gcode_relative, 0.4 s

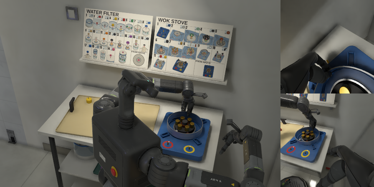R 478 -137 200, -35 36 -86, 83 55 -11, 96, tips 15 -12 123, 21 106 124, 4 106 125, -13 107 122, -28 104 102. L 614 255 88, -22 -11 -97, -82 -52 25, 0, tips 16 -40 124, 22 -52 126, 6 -52 124, -13 -47 121, -27 -49 109. Base. Camera -543 -887 1309, 48 68 -56, 82 -57 0

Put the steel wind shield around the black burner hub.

T2 G91 G1 X0.1 Y0.5 Z-9.5
T2 M100 (middle) -0.3 1.0 -1.5
